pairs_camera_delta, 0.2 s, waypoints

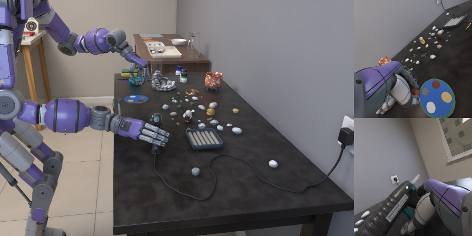R -53 59 1056, 87 37 33, 36 0 -93, 84, tips 15 -3 125, 21 96 126, 4 96 125, -12 97 122. L -175 -169 1469, -3 92 39, -100 -6 6, 17, tips 16 -24 125, 24 -54 126, 6 -58 125, -10 -43 55. Base. Camera 506, 3 -92 -39

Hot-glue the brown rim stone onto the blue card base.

R: position x=+6 y=-1 z=+5 rotation rx=+0.0 ry=-0.1 rz=+0.1 grip=-1 thumb thumb_x=+0 thumb_y=+0 thumb_z=+0 index index_x=+0 index_y=+0 index_z=+0 middle middle_x=+0 middle_y=+0 middle_z=+0 ring ring_x=+0 ring_y=+0 ring_z=+0 | L: position x=+0 y=+0 z=+0 grip=-15 thumb thumb_x=-1 thumb_y=-12 thumb_z=-2 index index_x=-1 index_y=+4 index_z=-1 middle middle_x=+0 middle_y=+7 middle_z=-3 ring ring_x=+0 ring_y=+0 ring_z=+0 | base forward=+0 left=+0 turn_left=+0.0
